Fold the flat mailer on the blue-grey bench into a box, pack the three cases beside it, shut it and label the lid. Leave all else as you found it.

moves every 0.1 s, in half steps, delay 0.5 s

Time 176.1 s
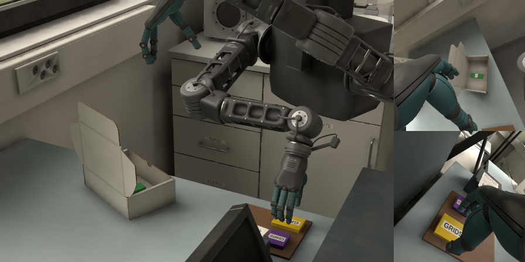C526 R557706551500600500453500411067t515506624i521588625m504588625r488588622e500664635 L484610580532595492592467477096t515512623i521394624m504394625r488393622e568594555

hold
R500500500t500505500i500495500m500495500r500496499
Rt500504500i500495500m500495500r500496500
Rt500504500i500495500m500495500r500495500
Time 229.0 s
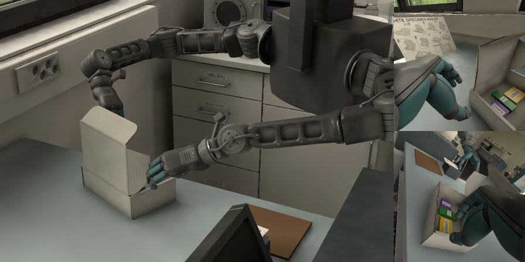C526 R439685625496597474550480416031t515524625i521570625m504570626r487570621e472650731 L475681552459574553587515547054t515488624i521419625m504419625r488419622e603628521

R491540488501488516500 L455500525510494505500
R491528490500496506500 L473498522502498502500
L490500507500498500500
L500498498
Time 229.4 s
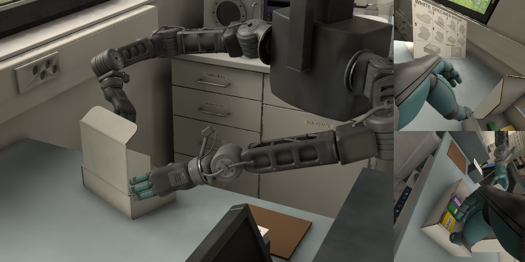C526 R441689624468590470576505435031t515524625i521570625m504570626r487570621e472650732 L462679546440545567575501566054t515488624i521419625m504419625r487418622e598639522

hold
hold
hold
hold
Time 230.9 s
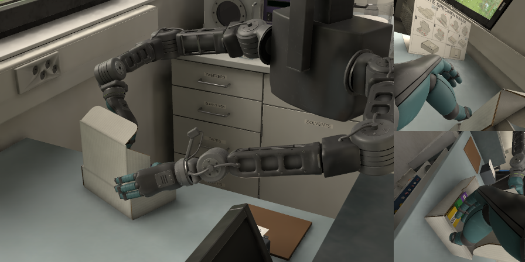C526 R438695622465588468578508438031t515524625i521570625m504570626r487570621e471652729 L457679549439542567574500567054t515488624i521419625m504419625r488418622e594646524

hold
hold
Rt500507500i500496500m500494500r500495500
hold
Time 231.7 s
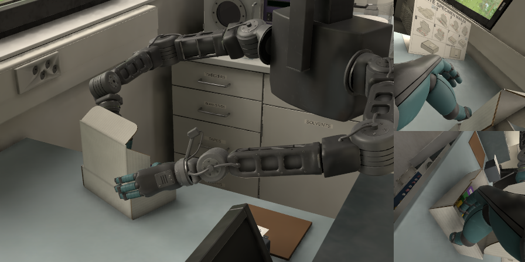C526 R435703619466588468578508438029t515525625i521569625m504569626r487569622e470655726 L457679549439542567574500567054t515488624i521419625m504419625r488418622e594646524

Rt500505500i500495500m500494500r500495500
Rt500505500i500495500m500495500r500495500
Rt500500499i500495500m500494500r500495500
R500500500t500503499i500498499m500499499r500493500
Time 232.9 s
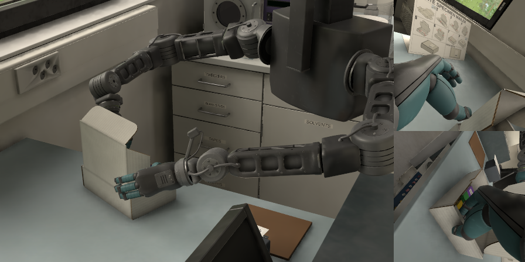C526 R435703619466588468578508438004t516538624i521557625m504555625r487552622e470655726 L457679549439542567574500567054t515488624i521419625m504419625r488418622e594646524

L509496520483500487500
L514494537467498478500
L512492539475498483500
L506498536490498495500
L500500536
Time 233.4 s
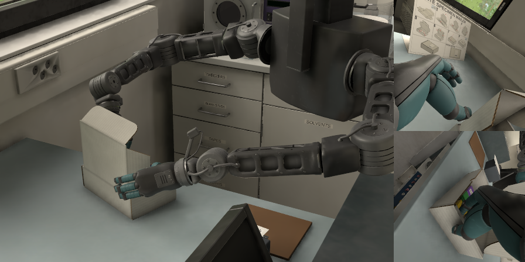C526 R435704619465588468578508438003t516537624i522557625m503554625r487551621e471656726 L457679549439542567574500567054t515488624i521419625m504419625r487418622e594646524

L494502538
L488500535
L484500531
L483502523t501502500e477496509
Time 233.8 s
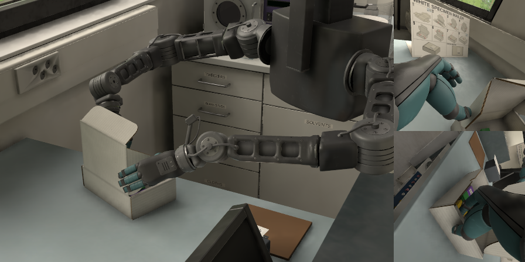C526 R435704619465588468578508438003t516537624i523557625m503554625r487551621e471656726 L459679555444559558573503568053t515487624i521419625m504419625r488418622e594646524

L483502519t501498500i500504500m500504500r500504500e478496509
L487500513t501491500i500505500m500502500
L495500510t502481497i500509499m500504499r500505500
L498500506t503471494i499514498m500507499r500505500
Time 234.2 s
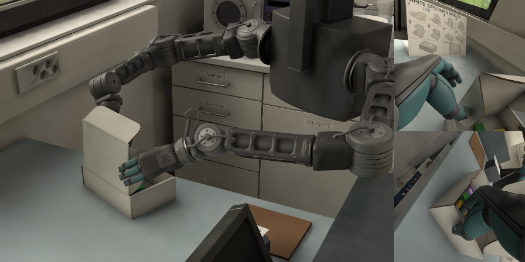C526 R435704619465588468578508438003t516537624i523557625m503554625r487551621e471656726 L458679563443559558573504568053t514487624i521419625m504419625r488418622e590649526

L500502506t503473492i499515497m500510498r500505500
L498502506t503479493i500514497m500509498r500504500
L498500506t501495499i500508499m500503500
L494500504t501501501i500507499
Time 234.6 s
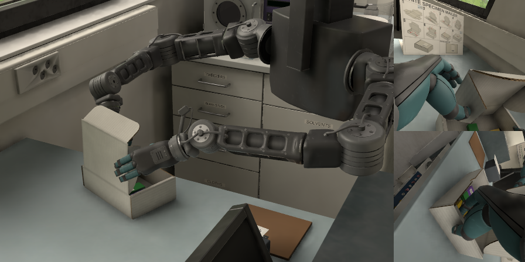C526 R435704619465588468578508438003t516537624i523557625m503554625r487551621e471655726 L454679566443559558573504568045t514482624i521423625m504421625r488422622e587648527

L492502504t501498500i500507498r500501500
L490502505t501493497i500508497m500502499
L490502505t502491497
R502516500 L492502502t502485494i500514496m500509498r500504500
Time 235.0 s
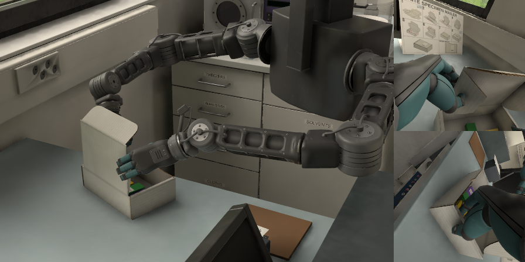C526 R435704619465588468578508438003t516537624i523557625m503554625r487551621e471655726 L454679567443559558573504568010t516458618i521433623m504431623r488427622e586649527

L494502500t501486495r500507500
L496502500t501487495i499514497m500507499r500508500
Rt502533484i497481491m501492496 L496502500t501486495i499513497m500505500r500506500
Lt501485493m500505499r500505500
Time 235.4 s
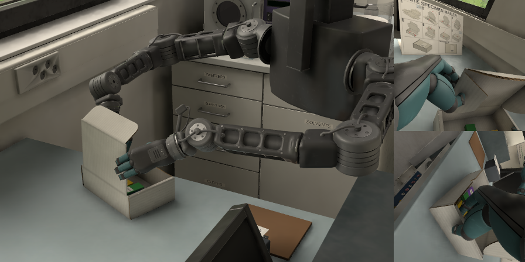C526 R435704619465588468578508438003t516537624i523557625m503554625r487551621e471655726 L452679567443559558573504568009t516458619i521437623m504432623r488429622e585648528

L500502504t500485494i500512496m500505499r500504500
Rt503532484i503483493r501495498 L504502506t500490496i500510497m500504499r500504500
L506504506t499495499i500506499m500502500r500502499
L508504504t500498499i500502500m500501500r500500499
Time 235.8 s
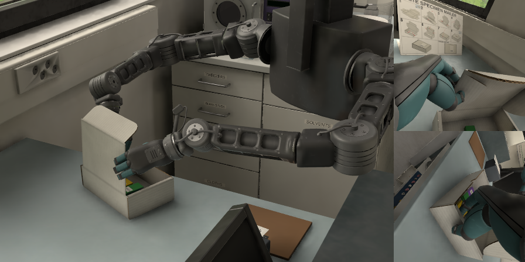C526 R435704619465588468578508438003t516537624i522557625m503554625r487551621e471655726 L451679567443559558573504568001t516456619i521441623m504439622r488436622e584648528

R504514500t501525489i500486494m501494497r501496498 L510502503t500499499i500499500m500499500r500499500
R502508500t500509497i499495498m500498499r500499499 L514502499t500501499i500497499m500497499r500497500
R502502500t500499500i499501500m500501500r500501500 L516502495t501498499i500501499m500501499r501500500
Rt500497500i499503500m500503500r500503500 L518502491t501499499i500500499m500500499r500498500
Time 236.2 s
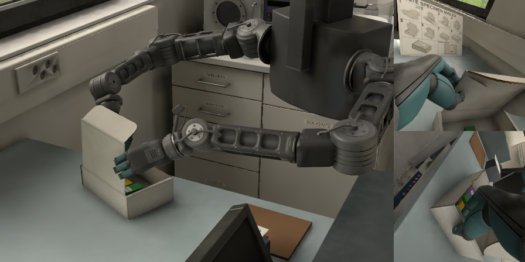C526 R435704619465588468578509438003t516537624i520557625m503554625r487551621e471655726 L452679567443559557573504568001t516457621i521442624m504440624r487439622e584648528

R502502500t500496500i499505500m500505500r500504500 L521502489t500507500i499496500m500495500r500491500
R502498502t500487500i500514500m500516501r500515500 L525500485t500517502i499489501m500489501r500490500
R504490504i501512500m500513500r501511500 L527500480t500521503i500487501m500489501r500492500
R506480508t500492500i502506500r501509500 L529500474t499513503i500492501m500496501
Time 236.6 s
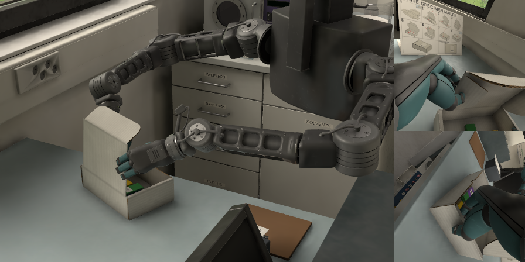C526 R435704619465588468578509438005t516537624i520558625m503555625r487552621e471655726 L454679567443559558573504568008t515459621i521437624m504436624r487437622e586649527

R511468511t500498500m501501500r500506500 L530492470498500496500t499509501i501495500m500497500r500495500e533474484
R513446523500506498500 L525452479487500487500t500507500i500495500m500495500r500492500
R510428535502514492500e508466534 L516406491475498475500t500506500m500494500
R483436545505526486500e508466530 L506386506466498468500
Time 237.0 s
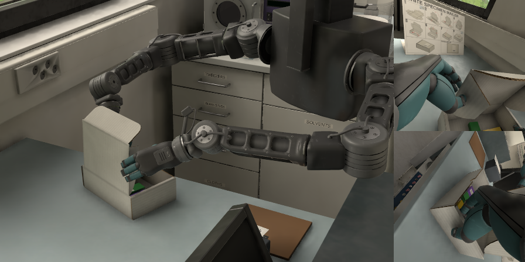C526 R435703619466588468578508438024t515528624i519568625m503566626r487562622e471655726 L458679564443559558573504568026t516470622i520430625m504428624r488429622e591649525

R457458547509538477500e505478518 L495390514466500468500
R444474543508544473500 L466410528472500474500t500501500
R440478532509546475500t500506500i500496500m500495500r500495500 L432428540479500479500
R432490504509544477500 L413446551483500483500
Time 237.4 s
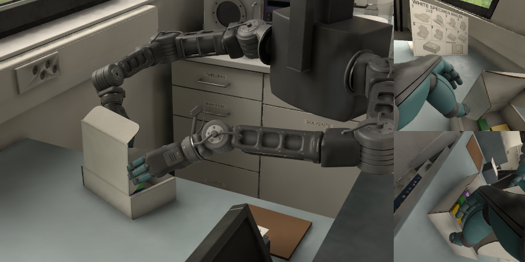C526 R438694623466589469577507436032t515523624i521570625m504570625r488570621e472651732 L464672559447566553573503568047t515484624i521421625m504422625r488421622e594637523

R424502470507542478500t499505500i500496500m500494500r500495500 L407460553485498489500e399462590
R425514444507538480500t499505500i500496500m500494500r500495500 L413492559490498493500e411482589
R426518432507534482500i500496500m500494500r500495500 L423522563e425504580
R426520430507532484500t500504500i500495500m500494500r500495500 L441538555498500500500
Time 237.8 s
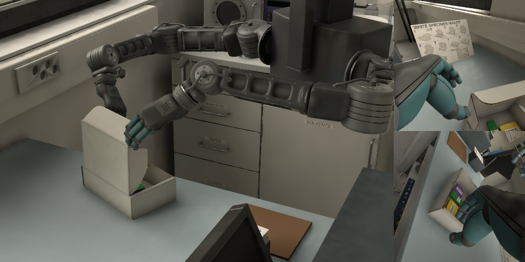C526 R429686633474595483556500417032t515523624i521570625m504569626r487570621e472647733 L460652562463585536573503568052t515486624i521420625m504420625r488419622e580620532

R426520432505532486500t500505500i500495500m500494500r500495500 L458532542
R439518441505526488500t500505500i500495500m500494500r500495500 L477520521
R455514455504520492500t500505500i500495500m500494500r500495500
R477508475502510496500t500505500i500495500r500495500
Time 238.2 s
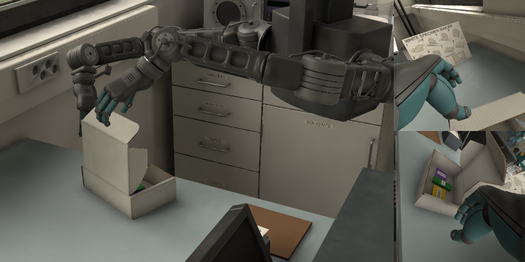C526 R414686626487599494529498404018t515531624i521565625m504562626r487563622e466649716 L442647575471591528573503568052t515486624i521420625m504420625r488419622e560616551

Rt500505500i500495500r500495500
R498500500500500502500t500505500i500495500
Rt500504499i500498499m500498499 L500500502
Rt501514495i500492497m500495498 L502502502
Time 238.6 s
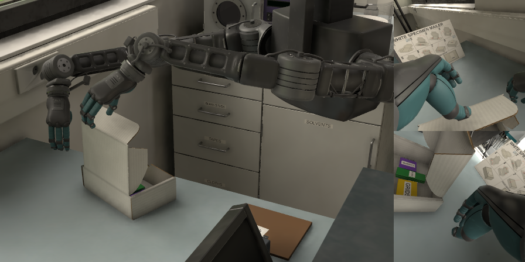C526 R400690614499600500508500400005t515536625i521559625m504554626r487556622e464648692 L434652582470591528573503568052t515486624i521420625m504420625r488419622e554618557

Rt503526488i499486494m500492496 L508510506
Rt502518492i499490496m500495497 L517520515500498500500
Rt501507497i499495498m500498499 L530526528498498498500
Rt501500500i500499500m501500500 L538528538496500496500
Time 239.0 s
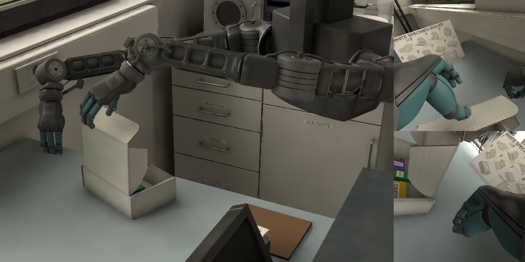C526 R398691612500600500505500400000t515541625i521553626m504551626r487551622e464647689 L434652582470591528573503568052t515486624i521420625m504420625r488419622e555618557

L540528542491500490500e508486498
Rt500501499 L538528542487500487500
Rt500502499i500498499 L536528542481498487500
L532530538479498489500t499502500
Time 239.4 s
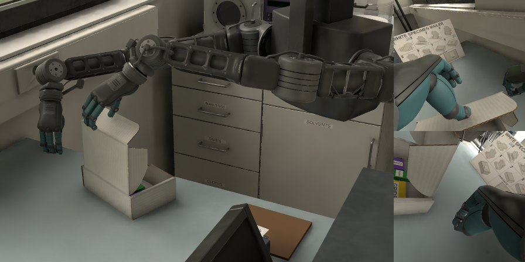C526 R398691612500600500505500400000t514546623i521553625m503549625r487551622e464647690 L437655585470591527573504569052t515486624i521420625m504420625r488419622e556618555

L521520523486500495500
Lm500500501
hold
L500506500
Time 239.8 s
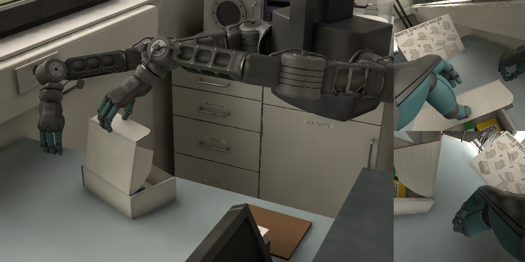C526 R398691612500600500505500400000t515543624i521553626m504550625r487551622e464647690 L446661593476595520573504569051t516485624i521420625m504420625r488419622e556616556

Rt501503499i499497499 L500508502500500498500
L502518504496500496500t499500501
R504502498 L506528508490500495500m500498502e489514511
R511510483 L515540515482498493500e483520517
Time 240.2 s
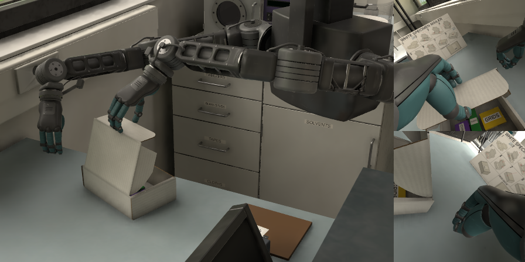C526 R398691612500600500505500400000t515543624i521553625m504550625r487551622e464647690 L449663596478597511573508568052t515487624i521420625m504420624r488419622e555614558

R522518465 L523550525478498493500t500498500i500501500m500496503r500504500e479530519
R535528444500498500500 L528556528476496495500t501494499i500503500m500495502r500507500e477544519
R542534431500496500500 L526558529476496497500t501490499i500506500m500497502e477554519
R550534425500492500500 L526552529480498501500t501494499i500504500m500498501e483552513
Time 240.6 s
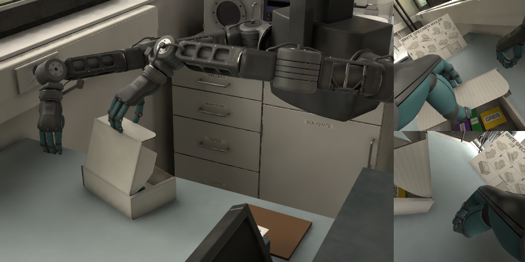C526 R398691611500600500505500400000t515543624i521553625m504550625r487551622e464648690 L450664597479598508573510568053t515489625i521420625m504423624r488419622e554615559

R556528427500486500500 L523546525486498505500t500498500i500501500e488548507
R562522430500480500500 L515528513492500504500t500501500i500498500m500499500e494530502
R566516434500476500500 Lt500502500
R571514440500474500500t500503499i500498499e510504463 Lt500503500i500497500m499497500r500494500
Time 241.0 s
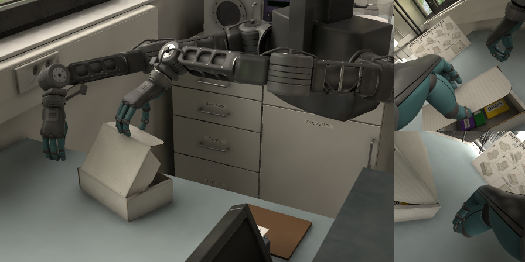C526 R403695603500600500506500400000t515543624i521553625m504550625r487551622e465650685 L455673602482598490571520567048t515486625i521421625m504425624r488424622e550622563

R573512448500472500500 Li500497500m499497500
R565508472500474500500 Li501497500m499497501
R556504493500480498500 Li501497500m500497501
R536508506500490498500 Li500499500m500495502
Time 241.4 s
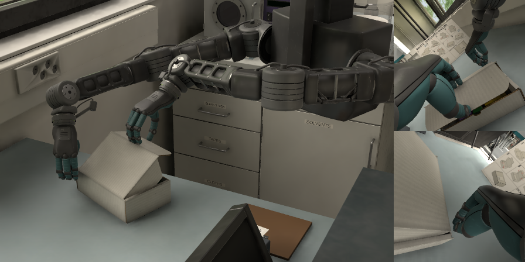C526 R416701587500600500518500402000t515543624i521553625m504550625r487551622e468653676 L459680606480596481570528565047t515484624i521423625m504422625r488426622e549628564

R520510507500496498500t504514495i500492497m500495498 Lm500490503
Rt506526488i499485493m500492495 Li500501500m500487504
Rt507530484i499482491m501490494 Lt498497500m500485504
L500508496500498500500m501484504
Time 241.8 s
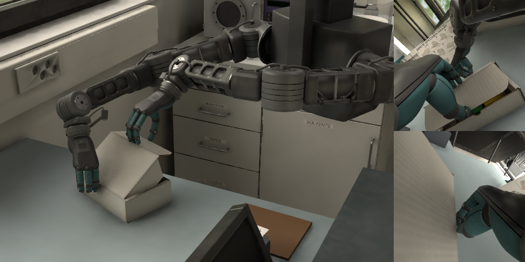C526 R429702578499600500536500407000t513543623i521553625m504550626r487551622e469654673 L459680606480596481570528565050t515487624i521420625m504424624r488420622e549628564

L500514498494492506500t498496500m501482504e494518508
Rt507526486 L498520498489488513500m501481504e489534517
L494526494485492515500m500480504e491548513
L489528487485498515500m500478504e494548504
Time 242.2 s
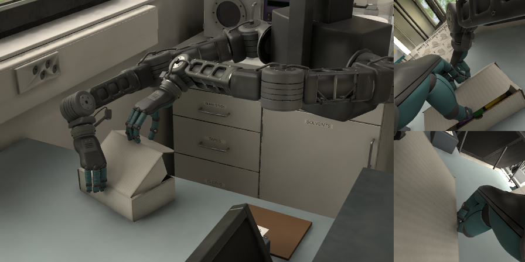C526 R431702578499600500539500408000t513547622i521552625m503551625r487551622e468654674 L459679606480596481570528565051t516489624i521419625m504427623r488420622e549628564

Re500506506 L485526479487500513500t501495500m500476505e500538500
Re500510506 L481526475490500509500t502494499m501475505e502530498
L478528471494500504500t502492499m501473505e504528494
Rm500486493e497500510 L476532469t503491499m501471506e504530494
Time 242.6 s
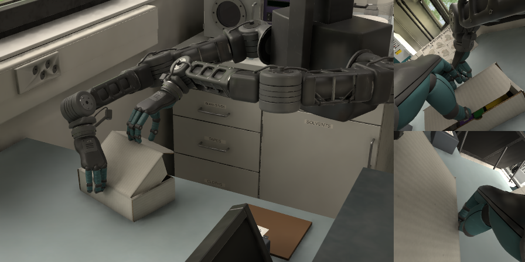C526 R432702578499600500539500408000t511548622i518552625m505553626r487551622e468654674 L459680607475593473564537567050t513488625i521420625m504427623r488420622e547633567

L476530467504500498500t502488500m501469507e505528490
Rt509523487i502480491 L478532465506498496500t502484500m500467508e506530492
L484542469508498494500t502481499m500465509
L491546477510500491500t502477499m500462512
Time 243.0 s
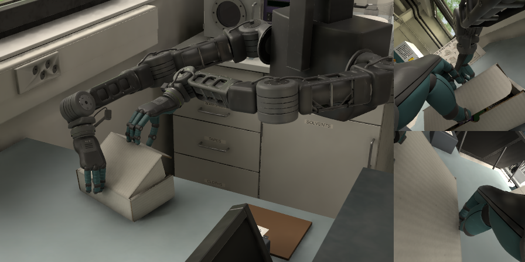C526 R431702577499600499539500408000t510550621i518554625m505555627r487551622e469655673 L457682605466587464560549563053t514493624i521420625m504431620r488420622e547639568

L495544484511500489500t502480498m500485504
L500526498515500487500m500514500
L500522500517500485500t500490499m499519499
R498502506 L502518502519500483500t500492500i499504501
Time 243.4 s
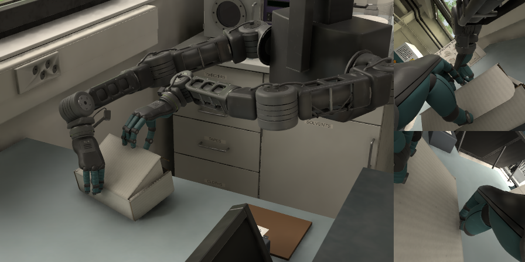C526 R431702578500600500539500408000t511550621i519552625m505554627r487551622e469654673 L454685602468588465560547564059t515493624i521420625m504420623r488420622e547643568

R480494505 L506512506521500479500t500494500
R456480509t507523487i499483492 L511504509527500476500t499495500i500504501m500505500
R435464522t506514492i500490495m500493495r500504500 L508502508529500474500t499495500i500505500m500507500
R426454542t504494500i500504499m499505499r500508500 L502506502529500474500t499496499i500506499e498496502
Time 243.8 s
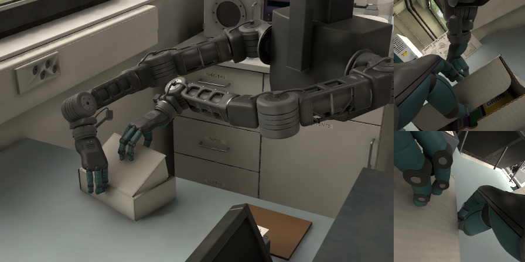C526 R432702578500600500539500408000t512550621i520552625m505554627r487551622e468654674 L454692601476594474564535568051t516481624i521417625m504414626r488419622e548647567

R432450564t502481503i500512501m499513501r500512500 L500512502525502477500t500499499m501507499
R442452577t502480503i500512501m499511500r500511500 L502514504517502483500t500500499e496494504
R453456587502504500500i499509501m500506499 L502516504511500489500t500502500e498492502
R463460588502508500500 L502514502t500506501m500499501e496492502
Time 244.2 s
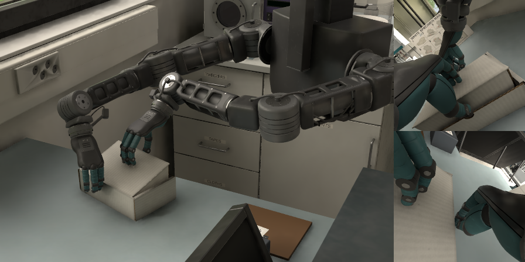C526 R426700580500600500539500408000t512550621i522551624m505554627r487551622e469650669 L455693603489599488567516572049t516481624i521418626m504416625r488420622e548648566

R487470583500514500500 L502510500t500506501i501501500m499497501
R510484578500518500500e483514627 L502506502502500498500
R527492579500522500500e494512635 Li500499500m500497500
R537492586500528500500e504506640 Lm500498500
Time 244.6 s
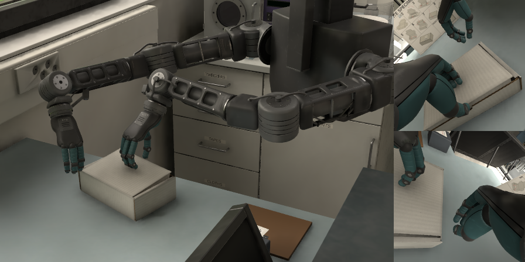C526 R413689593500600500539500408016t515533624i522562625m504565626r487564622e467645674 L456696603503600503569495572043t515480624i521421625m505423625r488420622e547646567

R543492594500532498500e521502647 Li500498500
R550492597500532498500e532494640
R547492591500530498500e539484624 Li500497501
R538494574500526500500
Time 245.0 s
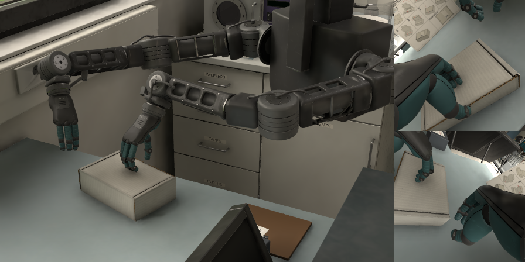C526 R411683611499600500529500404021t515529624i521565625m504565625r487565622e464646699 L456697604505600505569493572050t515486625i521422625m504421625r488420622e547646567

R527496553500518500500
R513498525
R502498506500502498500 Li500497500
hold
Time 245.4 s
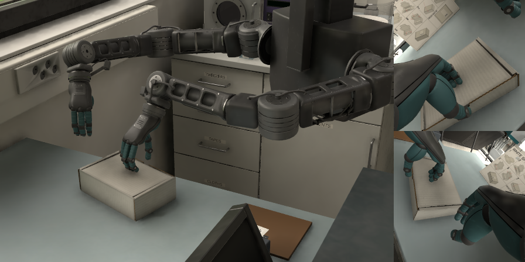C526 R420682631499600500505500400021t515529624i521565625m504565625r487565622e470645729 L456697604505600505569493572051t515487625i521421625m504420625r488420622e547646567

hold
L500504500
L500508500
L500510500
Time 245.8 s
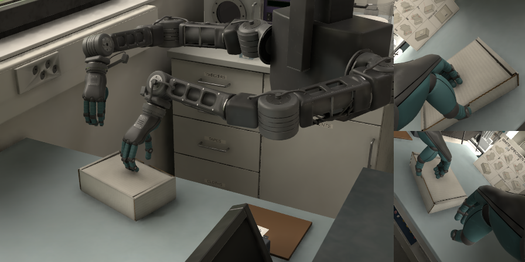C526 R425681641499600500494500400021t515529624i521565625m504565625r487565622e474643738 L456697604505600505569493572051t515487625i521421626m504419625r488420622e547646567

L502512500i500497500
L502514500
hold
hold
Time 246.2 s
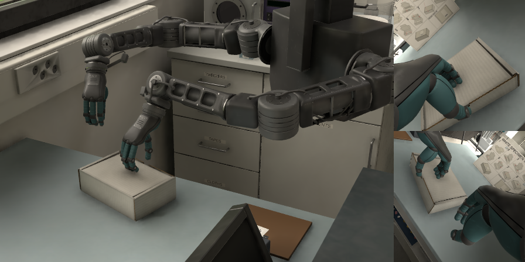C526 R425681641500600500494500400021t515529624i521565625m504565625r487565622e474643738 L456697603505600505568493573052t515487625i521420625m504419625r488420622e547646567

Li501495500
hold
hold
L502476502i501494501m500499501
L504436502502504496500t500495500i500502501m500505501r500505500e496464498
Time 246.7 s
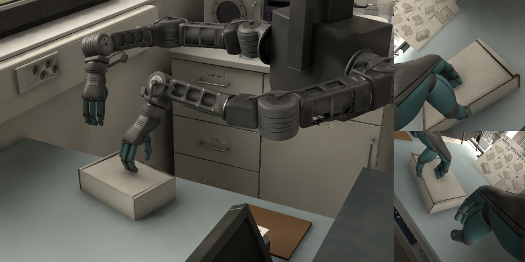C526 R425681641500600500494500400021t515529624i521565625m504565625r487565622e474643738 L456697603504600504569494573051t515487625i521421625m504420625r488420622e548646567

L510396503502518494500i500511500m500511500e503428482
L518378503503534490500t500495500m500505500r500505500e514408471
L524372505503544488500t500495500i500505500m500505500r500506500e522402471
L526374504503546488500i500503500e523402481
L528376498505546488500t500496500e529404484
R504500498 L531376488505544488500t500493498i500505499m500503499e531416486
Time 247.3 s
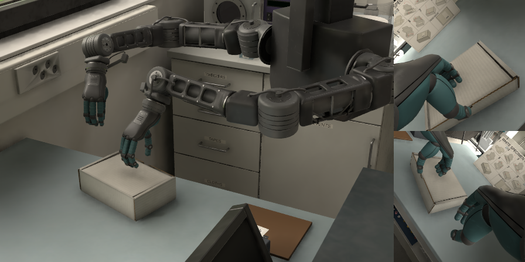C526 R425681641500600500494500400021t515529624i521565625m504565625r487565622e474643738 L457685604507600505572492569045t515483625i521423626m504425626r488423622e548639565

R519500483496502500500 L537380474503542488500t500499500i500501500m500501500e537432482
R536500466494502502500 L542386462503542488500t499500500e533450480
R559500449492504502500 L545394449503542488500m500499500e533466476
R572498434490506503500 L549398441503542490500e531472476
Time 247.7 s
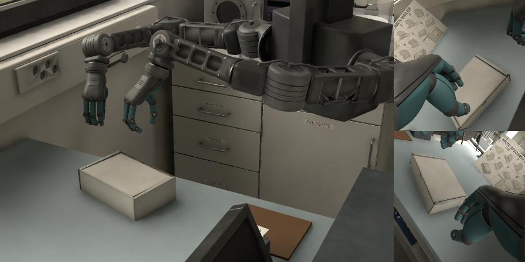C526 R425681641500600500494500400021t515529624i521565625m504565625r487565622e474643738 L462661604515599504588485545035t515479625i521429625m504429626r488429622e553618561

R578496429488506505500 L548400435503540490500e525472485
R580496429488504505500 L548406437503538488500e522470495
R580496429488504503500 L541422448501532490500e514474501
R580498427488506503500 L530442462502524494500t501500500
